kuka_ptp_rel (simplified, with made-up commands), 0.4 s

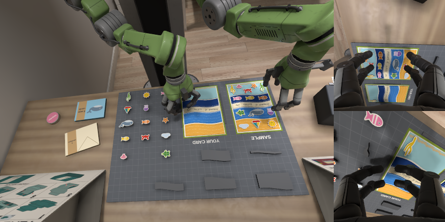R joints -43 -11 57 64 130 131 58, 408 96 838, 10 4 -99, -45 89 -1, 21, tips 18 -18 131, 18 19 131, -18 17 131, -18 -18 131. L joints 31 -15 65 66 67 -157 -143, 422 402 880, 0 0 -100, 100 0 0, 76, tips 18 46 147, 18 -46 147, -18 -46 147, -18 46 147. Torso joints 688. Base. Camera 730 114 1415, -47 -11 -88, 3 99 -15

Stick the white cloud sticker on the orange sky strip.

R: PTP_REL {A1 9.10, A2 6.59, A3 1.14, A4 -11.40, A5 6.64, A6 -3.67, A7 -40.29}
R: GRIP(20.6)
L: PTP_REL {A1 0.04, A2 0.19, A3 -0.76, A4 0.57, A5 -0.01, A6 0.03, A7 -0.06}
L: GRIP(76.4)
SET_torso({t1 1.8})
